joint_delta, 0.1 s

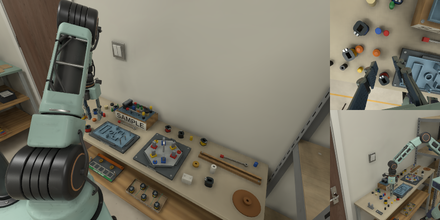R joints -52 46 21 90 -21 48 32, 249 508 896, 0 0 -100, 76 -65 0, 42. Torso joints 386. Base. Camera 58 -297 1467, 54 63 -56, 78 -62 6

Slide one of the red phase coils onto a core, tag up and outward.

R501495502500502505499495 B500500500
